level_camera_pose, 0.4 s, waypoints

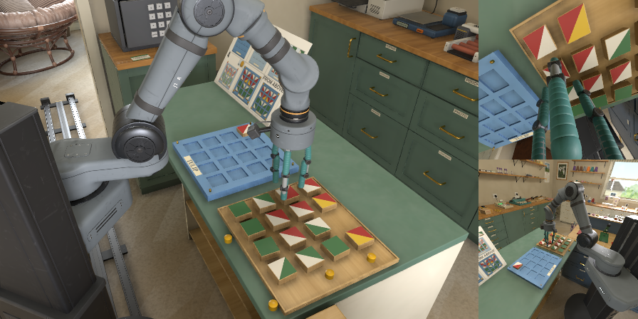R 118 616 746, 0 100 1, 69 1 -73, 61. Base. Camera 671, 0 58 81, 100 0 0
R530654436500600501569501427061 B500500500

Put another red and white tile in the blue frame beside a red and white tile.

R530655436500600500568500427061
